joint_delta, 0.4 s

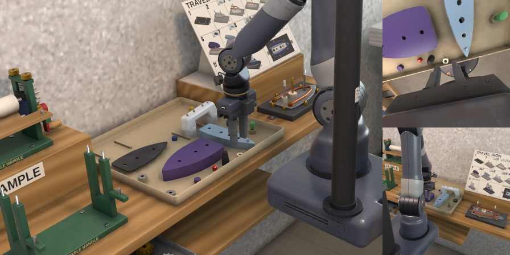R joints -22 14 123 0 43 17, 309 101 76, 0 0 -100, 9 -100 0, 30. Torso joints 512. Base. Camera -758 1189 850, 68 -59 -44, -68 -73 -8

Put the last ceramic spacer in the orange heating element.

R495502500506497504500 B500500500
